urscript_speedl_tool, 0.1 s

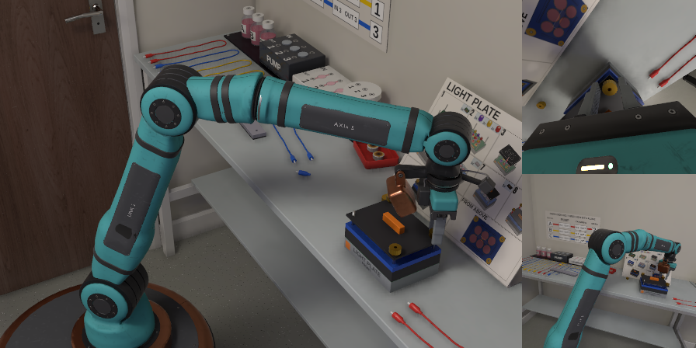R 340 1000 1261, 0 100 0, -5 0 -100, 33. Base. Camera 1110, -1 56 83, 100 2 0

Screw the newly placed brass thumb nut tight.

speedl(in_tool([-0.004, 0.005, -0.007, 0.00, -0.02, -1.90]), a=5)
rq_move(178)
set_base([0.000, 0.000, 0.00])
